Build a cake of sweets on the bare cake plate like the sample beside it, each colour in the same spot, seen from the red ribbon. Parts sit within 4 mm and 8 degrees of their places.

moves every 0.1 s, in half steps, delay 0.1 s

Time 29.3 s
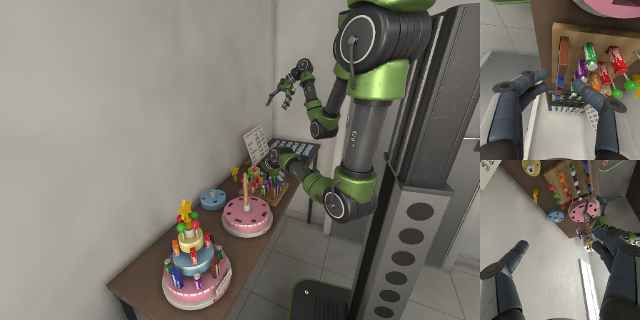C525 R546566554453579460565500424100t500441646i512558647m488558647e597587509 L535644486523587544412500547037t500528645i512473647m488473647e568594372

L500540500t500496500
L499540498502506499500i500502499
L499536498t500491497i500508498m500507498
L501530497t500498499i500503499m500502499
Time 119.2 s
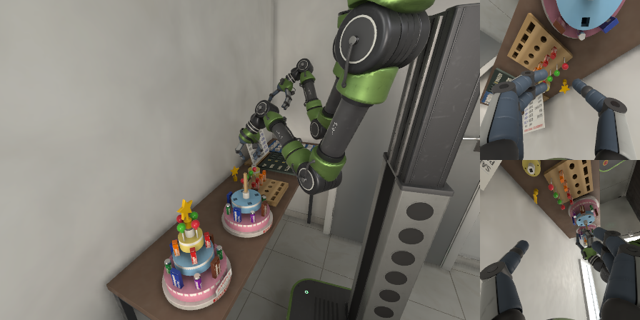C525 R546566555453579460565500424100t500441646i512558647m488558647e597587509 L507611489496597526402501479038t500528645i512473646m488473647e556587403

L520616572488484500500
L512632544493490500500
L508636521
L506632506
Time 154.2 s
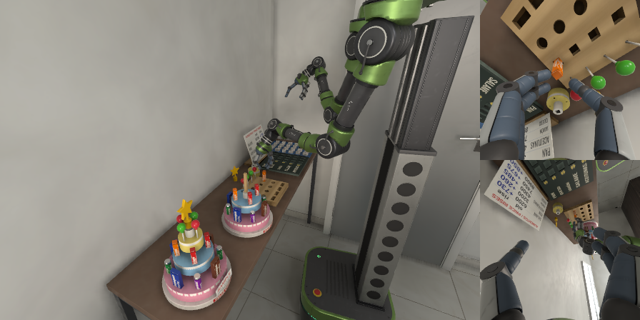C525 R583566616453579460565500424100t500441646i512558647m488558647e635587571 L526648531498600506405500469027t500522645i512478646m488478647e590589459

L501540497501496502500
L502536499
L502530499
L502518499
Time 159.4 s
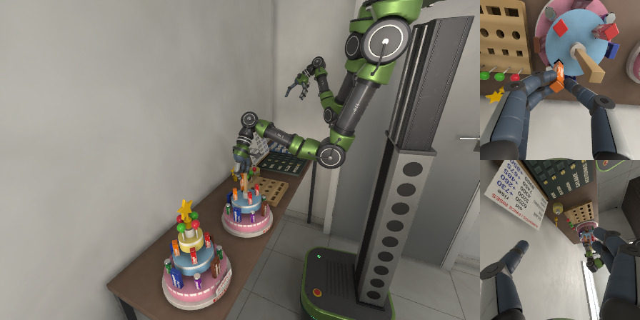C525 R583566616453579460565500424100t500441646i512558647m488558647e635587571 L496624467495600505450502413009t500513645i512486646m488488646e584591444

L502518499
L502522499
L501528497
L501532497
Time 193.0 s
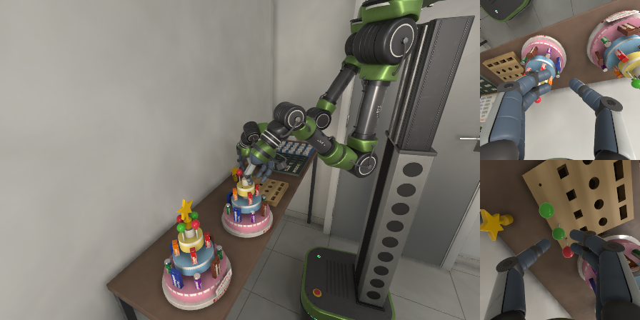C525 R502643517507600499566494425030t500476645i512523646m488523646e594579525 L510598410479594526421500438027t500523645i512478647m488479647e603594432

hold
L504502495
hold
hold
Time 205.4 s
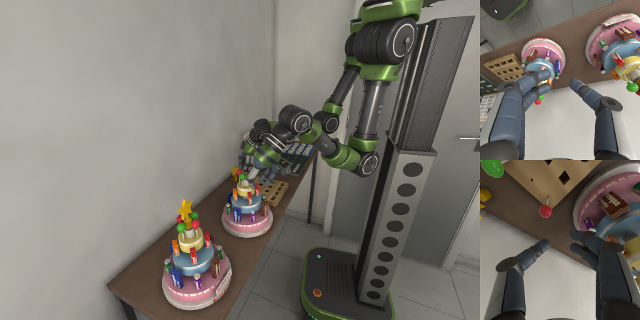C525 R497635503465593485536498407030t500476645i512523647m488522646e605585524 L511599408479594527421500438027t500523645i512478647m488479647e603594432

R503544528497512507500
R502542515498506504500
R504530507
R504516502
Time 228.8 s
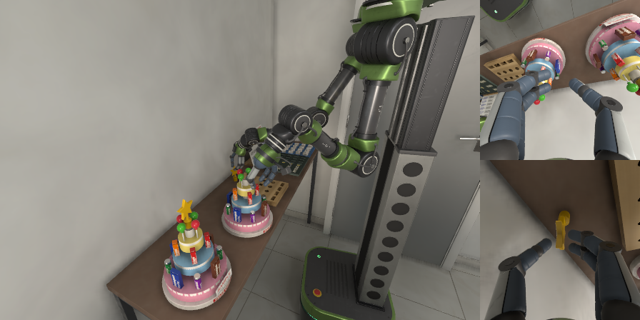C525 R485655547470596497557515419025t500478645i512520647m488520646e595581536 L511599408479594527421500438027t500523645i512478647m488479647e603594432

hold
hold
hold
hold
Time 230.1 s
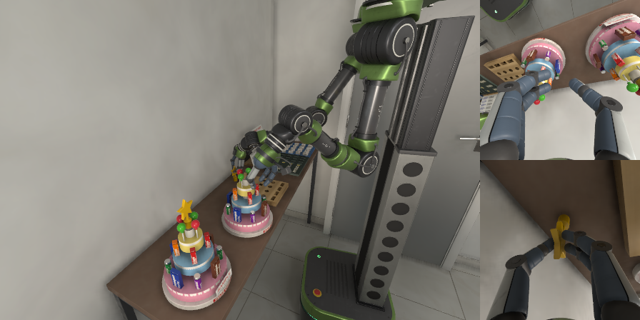C525 R485658547470595497557515419008t500487646i512511647m488513647e594580536 L511599408479594527421500438027t500523645i512478647m488479647e603594432

Rt500507496i500494497m500496498
Rt500512495i500491496m500495497
Ri500490497m500493497
R503494501
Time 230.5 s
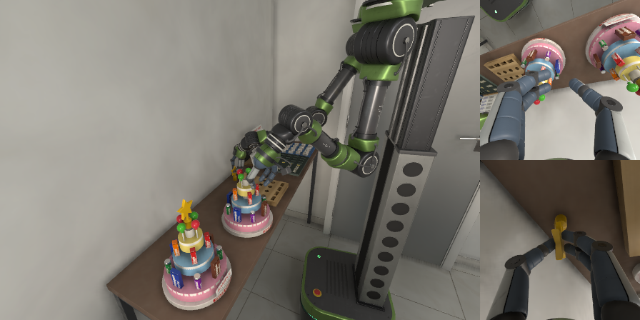C525 R485658547470595497557515419006t500489644i512510646m488512646e594580536 L511599408479594527421500438027t500523645i512478647m488479647e603594432

R503480501t500509497m500492497
R503464498i500490496
R503452486500498500500
R504446467500496500500
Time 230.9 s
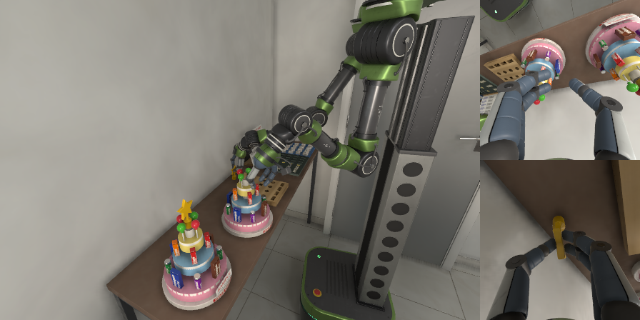C525 R485655547470595498557515419005t500489645i512510647m488512646e596581536 L511599408479594527421500438027t500523645i512478647m488479647e603594432

R506438440501492497500
R509430413500488496500
R512420395500486496500
R514414382499484494500
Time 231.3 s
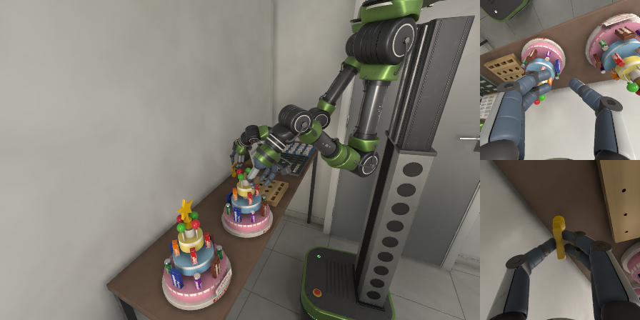C525 R486645537472596496560515422005t500489645i512510647m488512646e598582533 L511599408479594527421500438027t500523645i512478647m488479647e603594432

R516410379499482494500
R518410378497482495500
R521408378498482497500
R521408378498482497500
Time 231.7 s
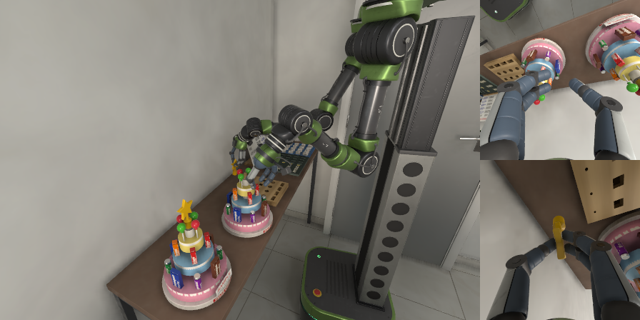C525 R488632518475597494567513427005t500489645i512510647m488512646e599582527 L511599408479594527421500438027t500523645i512478647m488479647e603594432

R522408380498482497500
R524408379495480496500
R525408381495480496500
R525406381495480496500
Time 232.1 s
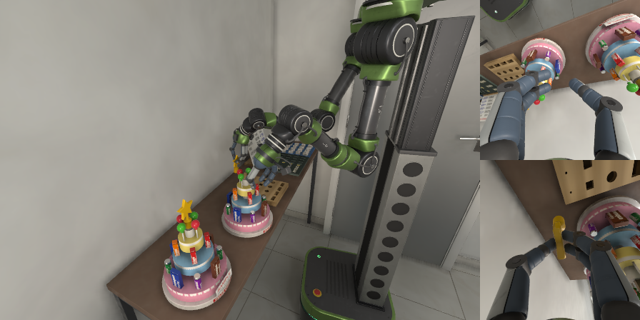C525 R492616497478597490575510435005t500489645i512510647m488512646e597580521 L511599408479594527421500438027t500523645i512478647m488479647e603594432

R527406381495482496500
R528406383496482498500
R530406382495480499500
R530408382495480499500
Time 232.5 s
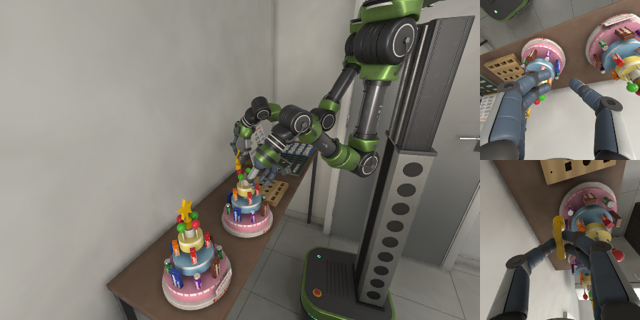C525 R495603481480597486581508442005t500489645i512510647m488512646e594577513 L511599408479594527421500438027t500523645i512478647m488479647e603594432

R529418388493482497500
R528428398495484499500
R523448417495488499500
R517470439496490500500
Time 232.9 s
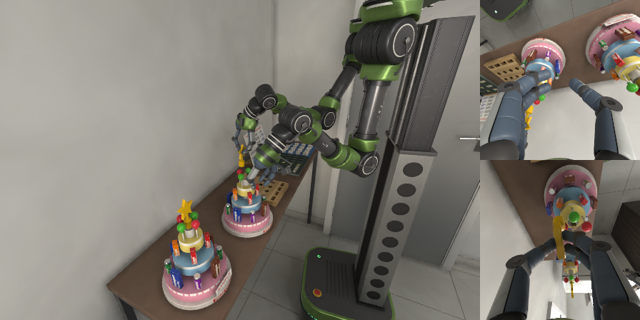C525 R499591463483597482586506450005t500489645i512510647m488512646e592572505 L511599408479594527421500438027t500523645i512478647m488479647e604594432

R511496463
R508518482t500508497i500489495
R506520494
hold
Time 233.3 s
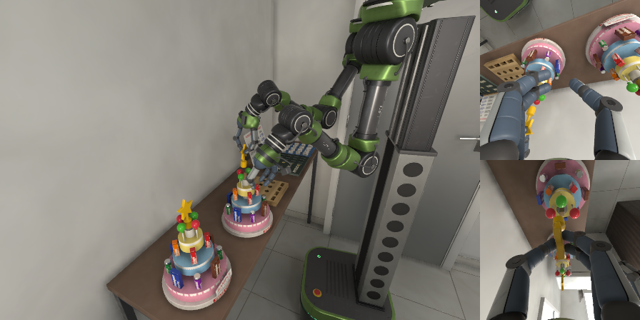C525 R501590457483596480588505452005t500489645i512510647m488512646e592572504 L511599408479594527421500438027t500523645i512478647m488479647e604594432

hold
hold
R503500501
hold
R503500501499500498500
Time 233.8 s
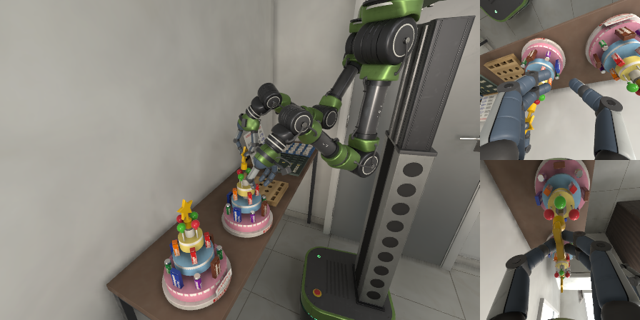C525 R501592456483596479588505453005t500489645i512510647m488512646e592572504 L511599408479594527421500438027t500523645i512478647m488479647e604594432

R504506502499506494500
R502512503497510490500
R501520502497512490500
R501522502498508492500
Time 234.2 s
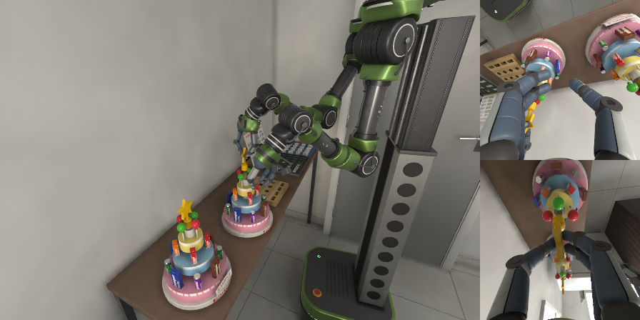C525 R501593456486597479586501449005t500489645i512510647m488512646e591571504 L511599408479594527421500438027t500523645i512478647m488479647e604594432

R503522501499506494500
R503520501
R504518502
R504516502
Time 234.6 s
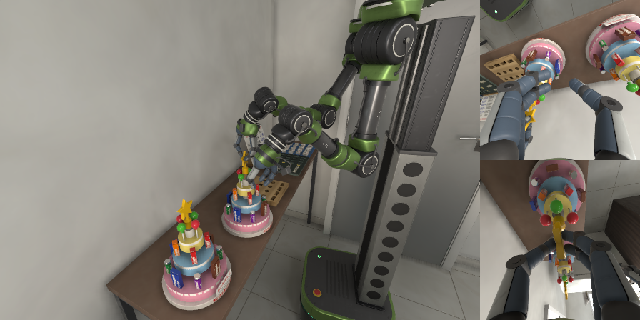C525 R501597456488597479585499447005t500489645i512510647m488512646e591571504 L511599408479594527421500438027t500523645i512478647m488479647e604594432

R504512502
hold
hold
hold
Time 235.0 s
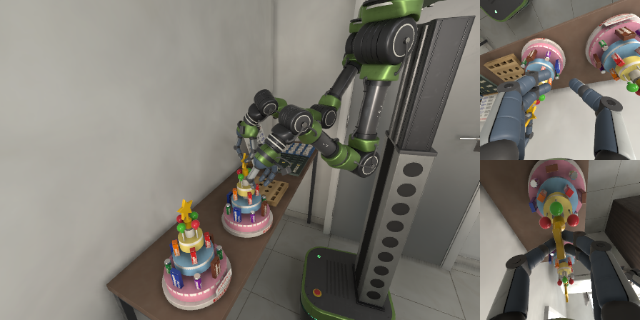C525 R501599456488597479585498447005t500489645i512510647m488512646e591571504 L511599408479594527421500438027t500523645i512478647m488479647e604594432

hold
R503506501
R503512501
R503518501
R503518501
R504514502
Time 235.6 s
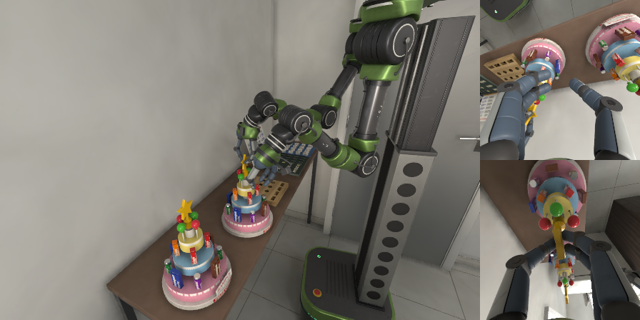C525 R501601456488597479585499447005t500489645i512510647m488512646e592572504 L511599408479594527421500438027t500523645i512478647m488479647e604594432

hold
hold
hold
R503500501t500504499i500494498m500496499
R503498501t500500501i500499500m500500501
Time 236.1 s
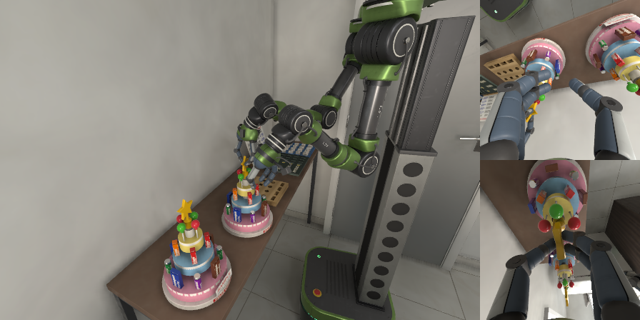C525 R501602456488597479585499447005t500489645i512510647m488512646e592572504 L512599408479594527421500438027t500523645i512478647m488479647e604594432

Rt500498500i500502500m500502500
R504496502t500497500i500503500m500503500
R504482502t500496499i500504499m500504499
R504466502t500492500i500510500m500508500
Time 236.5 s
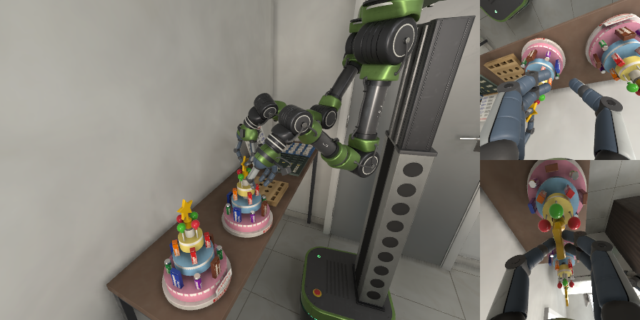C525 R501601456488597479585498447011t500485645i512513647m488515646e592572504 L511599408479594527421500438027t500523645i512478647m488479647e604594432

R503448501t500484500i500517500m500516500
R504440500m500513501
R511442496m500509500
R523446488t500496500
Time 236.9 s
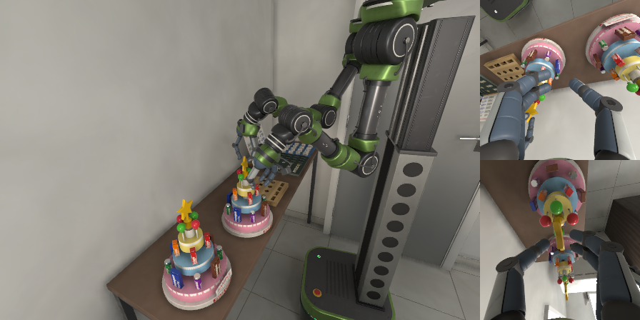C525 R501593456488597479585499447041t500470645i512528647m488529647e590570503 L511599408479594527421500438027t500523645i512478647m488479647e604594432

R548452476
R574456463
R599462451
R611466444
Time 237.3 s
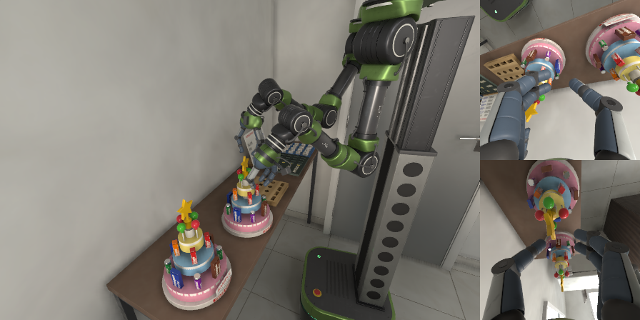C525 R508587452488597479585499447043t500469645i512529647m488530647e594571500 L511599408479594527421500438027t500523645i512478647m488479647e604594432

R609472445
R600482450
R578496463
R555506475
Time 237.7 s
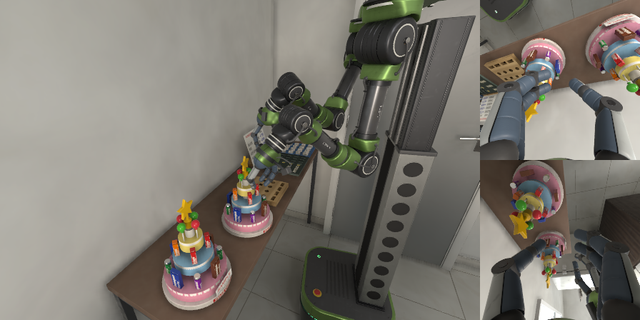C525 R524583444488597479585499447043t500469645i512529647m488530647e601574497 L512599408479594527421500438027t500523645i512478647m488479647e603594432

R533508485
hold
hold
hold
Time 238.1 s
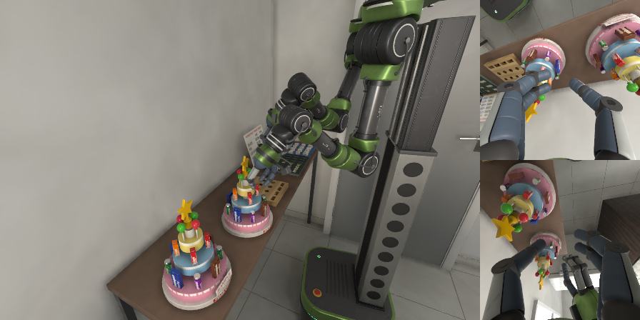C525 R529584441488597479585499447043t500469645i512529647m488530647e603575497 L511599408479594527421500438027t500523645i512478647m488479647e603594432

R504500502
hold
hold
hold
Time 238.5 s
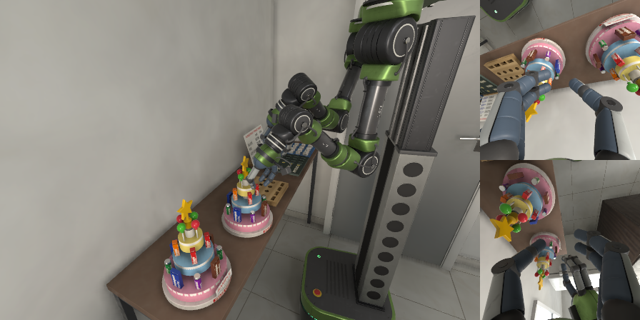C525 R529585441488597479585499447043t500469645i512529647m488530647e603575497 L511599408479594527421500438027t500523645i512478647m488479647e603594432

hold
hold
R503498501
hold
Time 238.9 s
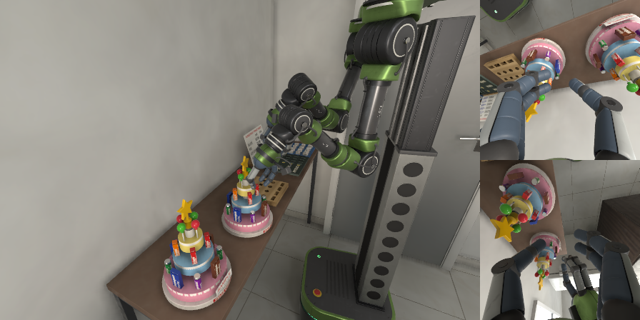C525 R529585441488597479585498447043t500469645i512529647m488530647e603575497 L511599408479594527421500438027t500523645i512478647m488479647e603594432

done
